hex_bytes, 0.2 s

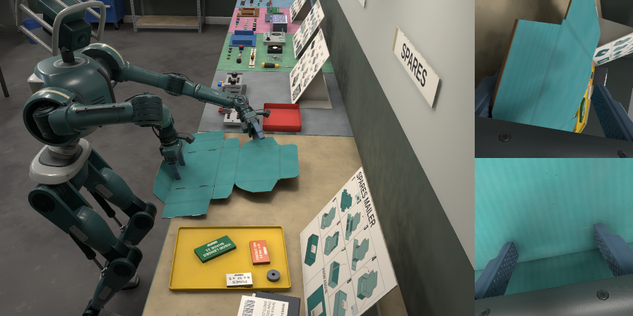R -219 932 1371, 21 98 -2, -7 0 -100, 85. L 93 881 1480, 38 41 -83, -7 -88 -47, 88. Base. Camera 944, 0 54 84, 100 0 0

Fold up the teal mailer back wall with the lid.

94989C7977FF8987F03A37FF85A7D56BA876905456800800800
